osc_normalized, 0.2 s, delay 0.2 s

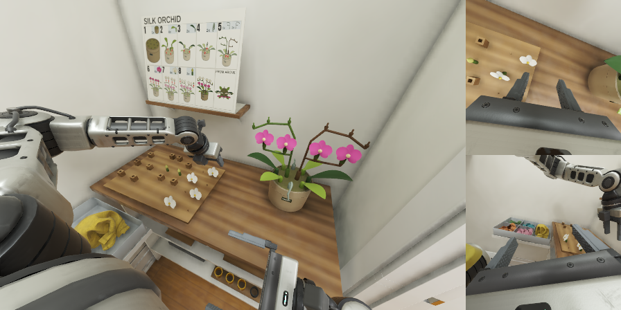R 201 125 179, -24 97 2, 89 21 42, 110. L 464 370 159, 51 5 -86, 25 -97 9, 56. Base. Head 33 35. Camera 113 49 521, 68 45 -57, 55 -83 0

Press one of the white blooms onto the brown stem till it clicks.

[0.000, 0.000, 0.000, 0.000, 0.000, 0.000, -1.00, 0.059, 0.105, -0.163, -0.054, -0.020, 0.023, -0.02, 0.000, 0.000, 0.000, 0.000, 0.000]
